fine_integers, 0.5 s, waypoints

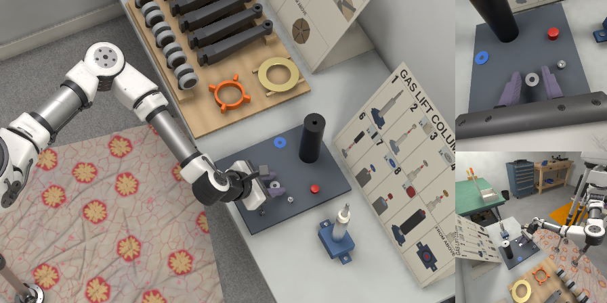R 794 -233 27, 74 -9 -67, -13 -99 0, 36. Base. Camera 285 -809 1682, 25 38 -89, 82 -57 -1
79415,-23341,2743,28164,-1775,12600,3613,0,0,0

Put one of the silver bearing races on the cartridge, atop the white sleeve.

79360,-23301,2513,28205,-1790,12539,13,12,-7,0
